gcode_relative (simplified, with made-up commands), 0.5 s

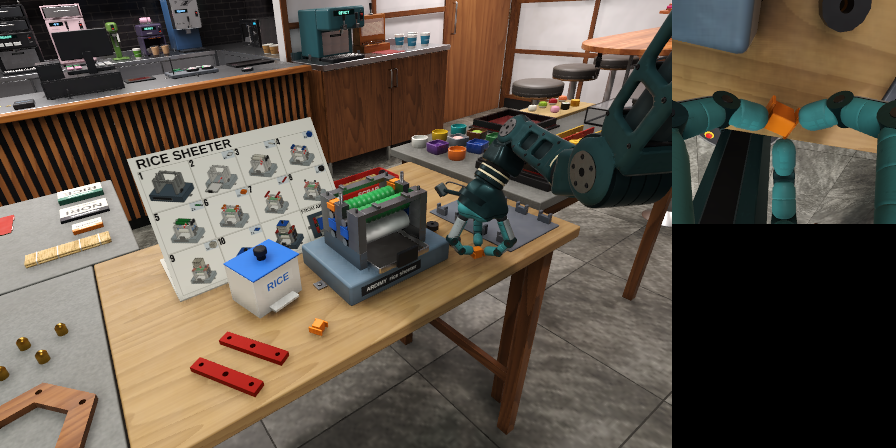R 328 -305 832, -2 -2 -100, -71 -70 3, 26, tips 0 -22 136, 18 11 137, -18 10 137. Base. Camera 224 445 1311, 44 -75 -48, -88 -47 -7

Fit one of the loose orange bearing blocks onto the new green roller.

G91 G1 X32.9 Y26.6 Z100.6 A-0.2 B-0.2 C-7.4 S11.2
M100 (thumb) 0.0 1.0 -0.4
M100 (index) -1.0 -0.5 -1.3
M100 (middle) 1.0 -0.5 -0.8
